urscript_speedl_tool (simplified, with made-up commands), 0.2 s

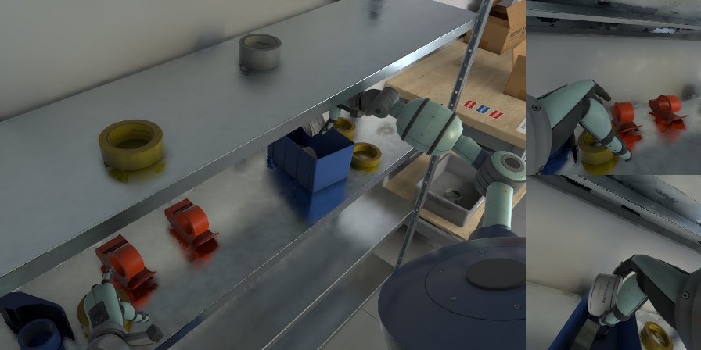R 171 693 1121, -47 86 20, -49 -44 75, 77, tips 15 1 125, 24 93 126, 6 95 126, -10 42 56. L -244 777 571, 14 70 70, 64 48 -60, 72, tips 15 12 123, 15 -106 123, 6 -43 74, -10 -41 66. Camera 887, 2 63 78, 100 -3 0

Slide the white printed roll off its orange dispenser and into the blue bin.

right: speedl(in_tool([-0.123, 0.021, -0.030, -0.05, -0.08, 0.03]), a=5)
right: rq_move(89)
right: set_thumb([0.000, 0.000, 0.000])
right: set_index([0.000, 0.000, 0.000])
right: set_middle([0.000, 0.000, 0.000])
right: set_ring([0.000, 0.000, 0.000])
left: speedl(in_tool([0.000, 0.000, 0.000, 0.00, 0.00, 0.00]), a=5)
left: rq_move(64)
left: set_thumb([0.000, 0.000, 0.000])
left: set_index([0.000, 0.000, 0.000])
left: set_middle([0.000, 0.000, 0.000])
left: set_ring([0.000, 0.000, 0.000])
